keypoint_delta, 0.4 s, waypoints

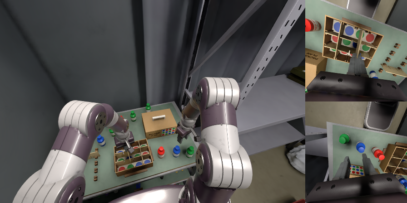R 175 676 399, 0 100 0, -81 0 -58, 38. L -149 712 357, -1 100 0, -92 -1 -39, 2. Base. Camera 877, 0 69 73, 100 0 0

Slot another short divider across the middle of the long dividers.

R500500500501500500501500500 L521511503506500504499500496 B500500500
